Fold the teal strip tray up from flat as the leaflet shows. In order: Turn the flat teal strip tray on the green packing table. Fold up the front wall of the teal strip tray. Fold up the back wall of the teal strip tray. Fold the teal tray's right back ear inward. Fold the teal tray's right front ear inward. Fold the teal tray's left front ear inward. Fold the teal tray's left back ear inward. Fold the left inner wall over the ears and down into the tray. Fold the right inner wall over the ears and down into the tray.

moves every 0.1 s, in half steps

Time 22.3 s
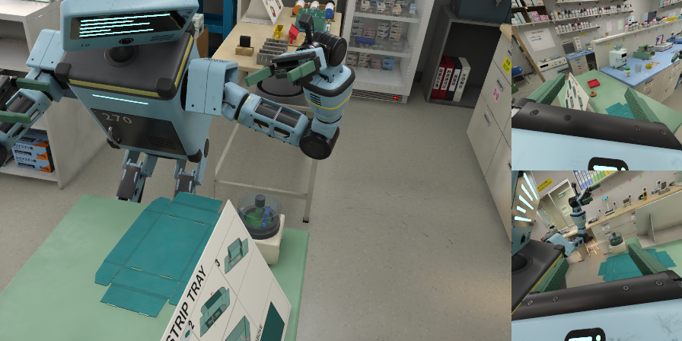C534 R384627492600508499498518402110e318688531 L514597474436506424431539561110e556666539

hold
B499501501
B498505502
B496510504
B494516506
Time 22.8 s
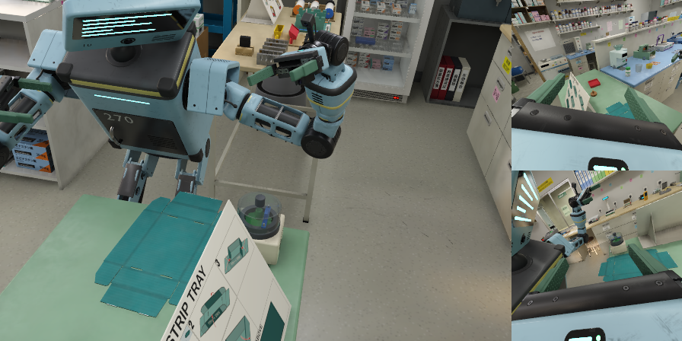C534 R387627493600507500498518402110e321688531 L516597475436507423431539561110e559666540

B492521508
B490525510
B489528512
B488531513
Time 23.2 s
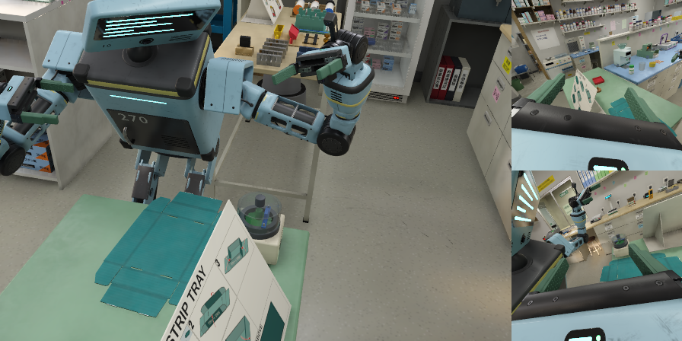C534 R399627493600508502501518402110e334688529 L529597479438506422430539559110e571666546

B486534514
B485536514
B485536515
B485537515
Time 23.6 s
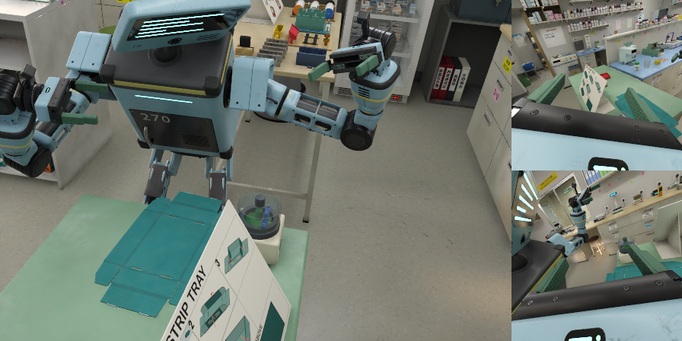C534 R419627495600508506505518402110e353688529 L550597486441506419427539556110e590666555

B486536515
B486535514
B487533514
B488531513
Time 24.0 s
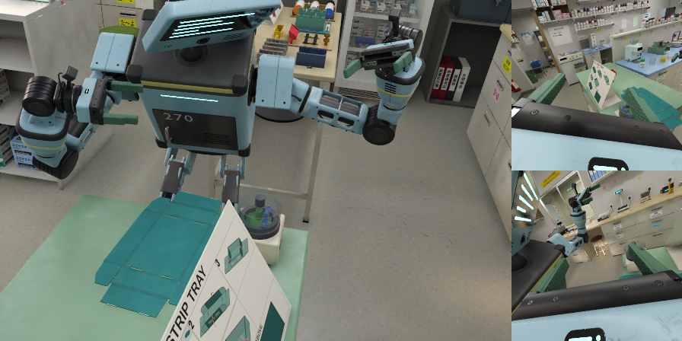C534 R440627498599508511509518402110e372688528 L571597495445506417425539553110e608666565

B489528511
B490524509
B492519508
B494514506
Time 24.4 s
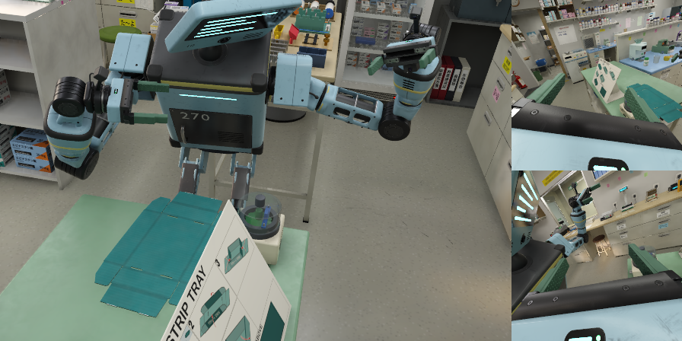C534 R456627501599508514512518402110e386688529 L587597502448506415423539550110e620666573

B497509504
hold
hold
hold
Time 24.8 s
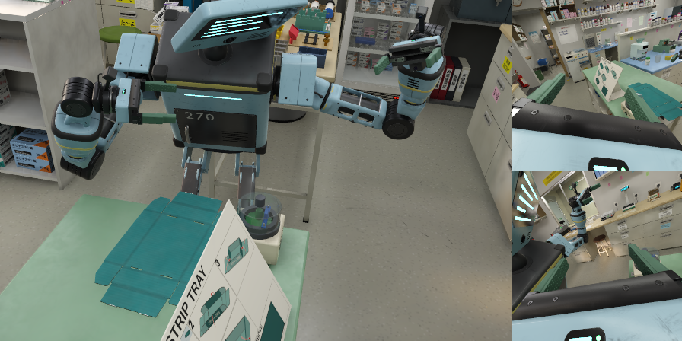C534 R461627501599508515513518403110e389688529 L591597504448506415423539550110e622666575

hold
hold
hold
hold
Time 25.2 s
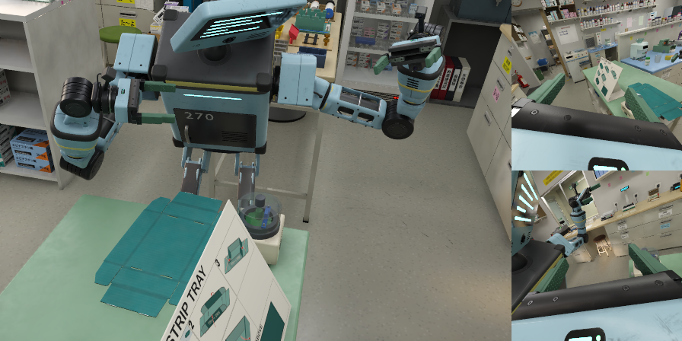C534 R460627501599508515513518403110e389688529 L591597504448506415423539550110e622666574

R500512483501508504494 L500500500500500500460
R500524463502516509483 L500500500500500500460
R500538443504524512500 L500500500500500500460
R499548431505530516489 L500500500500500500460
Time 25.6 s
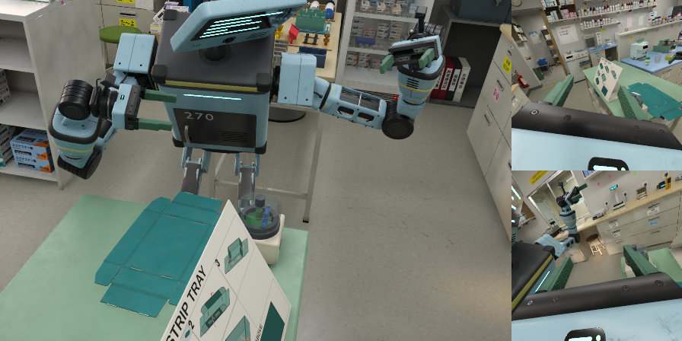C534 R460631494599513504502520402093e386688530 L591597504448506415423539550074e622666575

R498552427506532518500 L500500500500500500460
R501552427503532518489 L500500500500500500460
R501556427503532518500 L500500500500500500460
R500556428506534518489 L500500500500500500469
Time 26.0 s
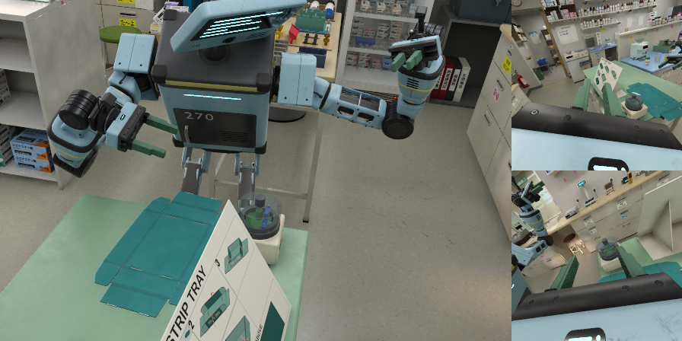C534 R460643479595526482476521405071e383687531 L591597504448506415423539550017e622666575

R500556428506534518500e500500500
R501558430503532518489
R500558433503532518500
R497558432506534518489
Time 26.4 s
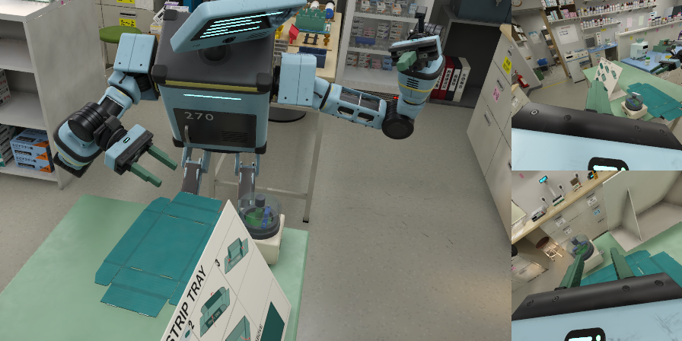C534 R460655463584539461451520415049e384687530 L591597504448506415423539550000e622666575

R499560431506534518500
R500562433503532518489
R501560434503532518500
R501562437503532518489
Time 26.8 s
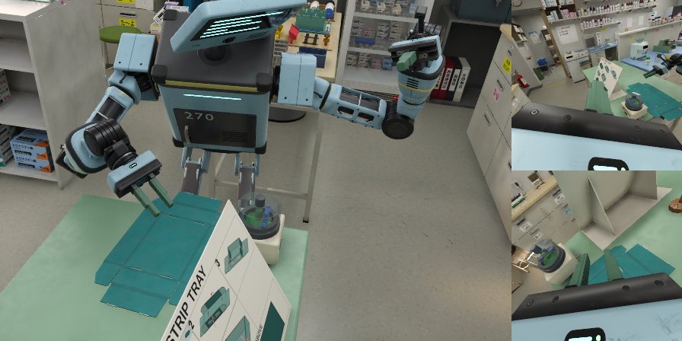C534 R460667450568549446432515428027e387686528 L591597504448506415423539550000e622666575

R501562437504532519500
R501564437506532518491
R501562437505534516500
R501564440505532516495
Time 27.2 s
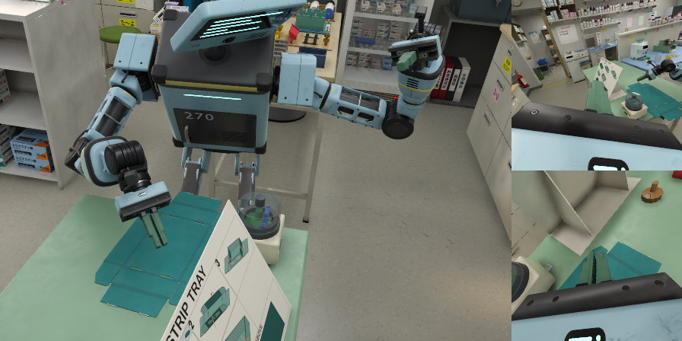C534 R460683435543560433414506450005e395685525 L591597504449506415423539550000e622666575

R500550453502526513500
R499534468502518509500
R500516483501508504500
hold
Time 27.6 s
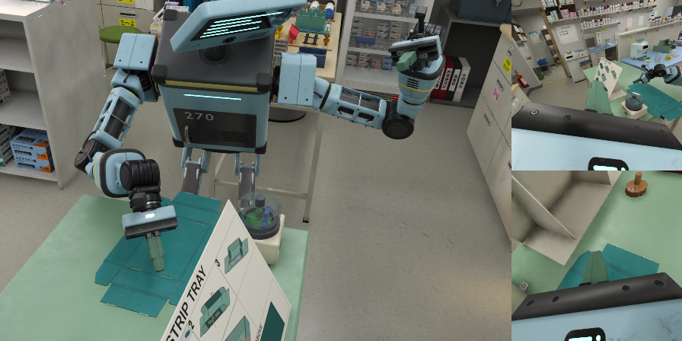C534 R460691427529564429408501462000e402684523 L591597504448506415423539550000e622666575

hold
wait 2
L499502498
L497506492501500502500
L495510489502502503500
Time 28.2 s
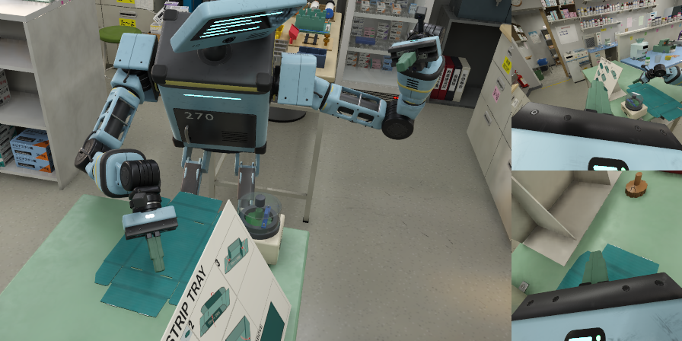C534 R460690427530564429408500462000e402684523 L591597503448506415422539550000e622667574

L491514484504502502500e497510492
L489516481505502504500e495508486
L485520476506504505500e495510486
L483524473506504505500e494512485
